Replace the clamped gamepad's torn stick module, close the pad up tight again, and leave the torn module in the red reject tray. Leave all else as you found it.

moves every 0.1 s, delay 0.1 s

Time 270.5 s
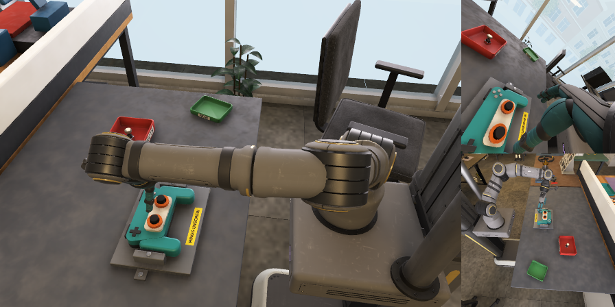C544 R473640362499600499544501590081t513490603i520589604m505589606e542588326

R504500504
hold
hold
hold
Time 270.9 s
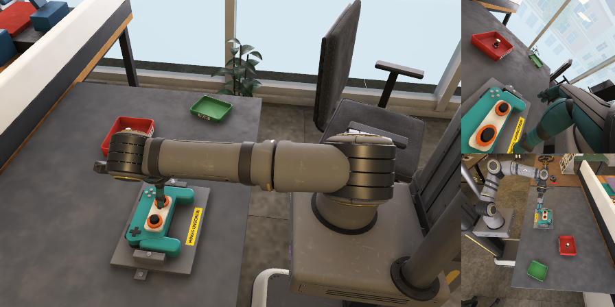C544 R474640363500600500537500593081t513490603i520590604m505589605e544587325

hold
hold
hold
hold
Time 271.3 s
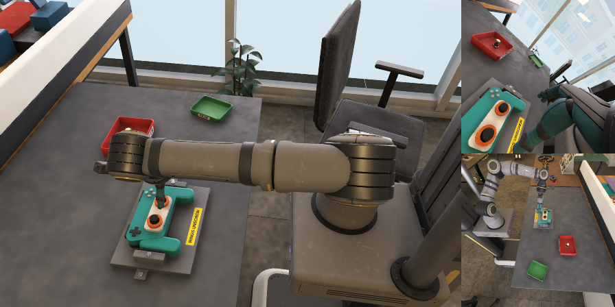C544 R474640363500600500537500593081t513490603i520590604m505589605e544587325

hold
hold
hold
hold
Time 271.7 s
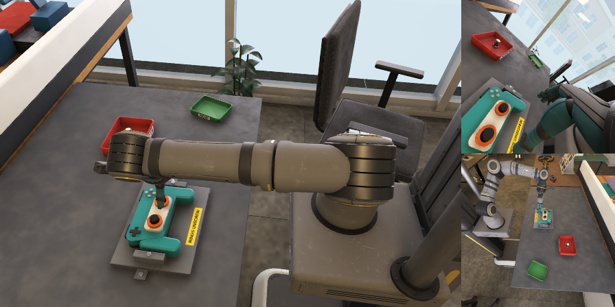C544 R474640363500600500537500593081t513490603i520590604m505589605e544587325

done
